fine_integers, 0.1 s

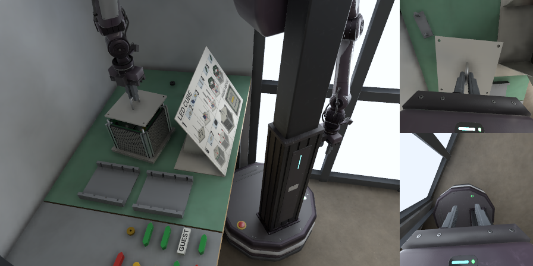R -40 -258 592, 0 0 -100, -100 0 0, 40. L 170 502 1042, 0 0 -100, -71 -71 0, 8. Base. Camera -733 555 1724, 66 -21 -72, -38 -92 -8
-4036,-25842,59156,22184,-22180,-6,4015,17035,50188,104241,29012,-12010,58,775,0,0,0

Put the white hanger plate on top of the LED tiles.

-4027,-25831,59161,22194,-22189,-4,4015,16240,50975,104056,29011,-12018,41,0,-4,4,-2
